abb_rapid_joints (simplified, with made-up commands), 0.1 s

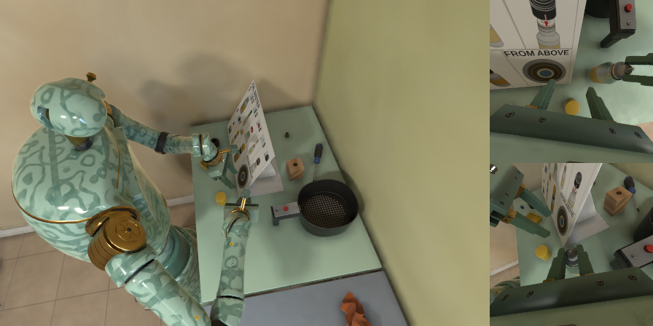R joints 47 63 -68 127 -133 39 -8, 415 -129 147, 38 67 -63, 87 -49 1, 21. L joints 34 7 -49 116 67 -128 -107, 417 -15 136, 33 -28 -90, -54 -84 6, 60. Torso joints 344. Base. Camera 276 -597 1071, 19 55 -82, 90 -42 -8
T_ROB_R: MoveAbsJ [46.6,62.9,-67.9,127.2,-132.8,38.9,-8.3], v10, fine, tool0;
T_ROB_R: g_MoveTo 21.1;
T_ROB_L: MoveAbsJ [34.2,6.9,-48.7,115.9,66.6,-127.9,-107.0], v10, fine, tool0;
T_ROB_L: g_MoveTo 59.7;
Set_torso [343.6];
Set_base [0.0,0.0,0.0];

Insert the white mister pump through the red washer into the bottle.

T_ROB_R: MoveAbsJ [46.9,62.9,-68.0,127.3,-132.8,39.7,-8.4], v20, fine, tool0;
T_ROB_R: g_MoveTo 48.3;
T_ROB_L: MoveAbsJ [34.2,6.9,-48.7,115.9,66.6,-128.0,-107.0], v10, fine, tool0;
